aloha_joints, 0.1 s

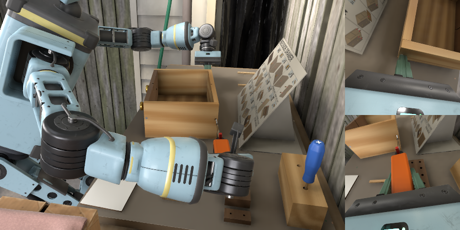R joints 97 80 -79 75 154 -74 80, 505 -455 94, 25 85 -46, 96 -27 4, 42. L joints 107 17 -61 51 100 -90 106, 645 85 104, -15 -58 -80, -97 26 -1, 0. Torso joints 345. Base. Camera 242 -1042 551, 19 87 -46, 98 -22 0
[1.875, 0.299, -1.071, 0.882, 1.744, -1.566, 1.844, 0.00, 1.689, 1.390, -1.381, 1.302, 2.693, -1.286, 1.393, 0.38, 0.345, 0.000, 0.000, 0.000]

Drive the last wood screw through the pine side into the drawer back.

[1.873, 0.299, -1.070, 0.885, 1.745, -1.565, 1.846, 0.00, 1.688, 1.391, -1.380, 1.309, 2.696, -1.282, 1.394, 0.29, 0.345, 0.000, 0.000, 0.000]
